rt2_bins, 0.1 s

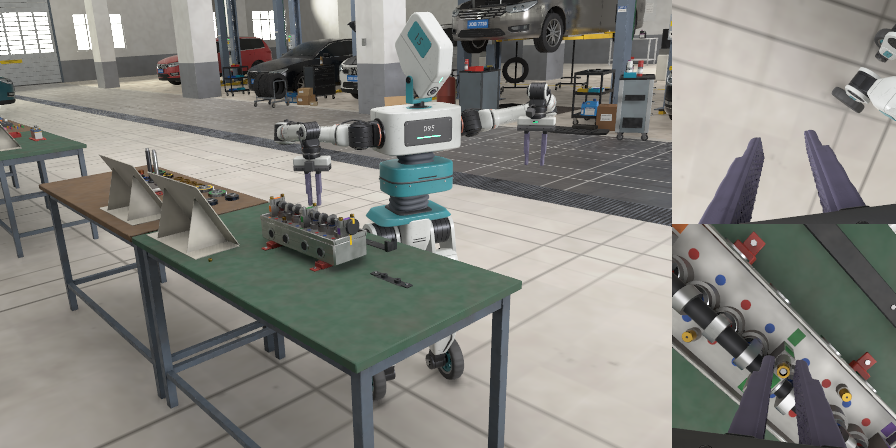R 148 -470 185, 0 1 -100, 56 83 0, 21. L 345 335 272, 0 0 -100, -72 -70 0, 44. Base. Camera 2135 -1108 763, -90 32 -30, 35 93 -5

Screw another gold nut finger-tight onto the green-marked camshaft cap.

0 128 128 128 128 128 129 255 128 128 128 128 128 128 168 128 128 128
